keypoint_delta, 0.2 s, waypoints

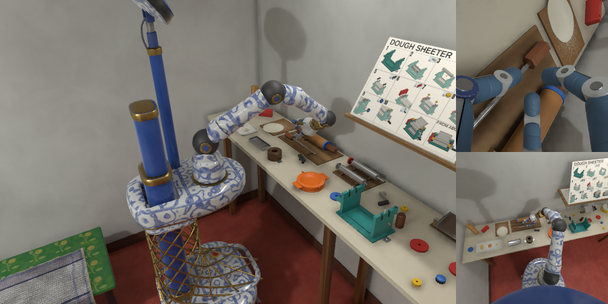R 295 850 1598, -36 60 71, 63 -41 66, 24, tips 0 -20 146, 17 10 147, -17 10 147. Base. Camera 945, -4 51 86, 100 7 0

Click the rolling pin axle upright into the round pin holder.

R502503503497500501504496505t500500501i501501500m499501500 B500500500
